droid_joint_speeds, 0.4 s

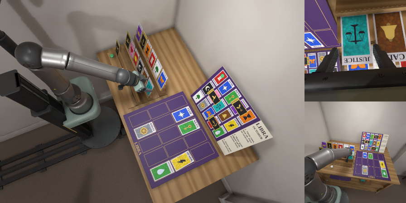R joints -27 -4 -50 129 25 22 -43, 471 -143 957, 58 -2 -81, 3 100 0, 72. Torso joints 391. Camera 301 -595 1860, 16 35 -92, 91 -41 0

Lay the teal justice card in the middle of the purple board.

[-0.03, 0.05, -0.05, 0.00, 0.15, -0.02, -0.14, 0.35, 0.000]
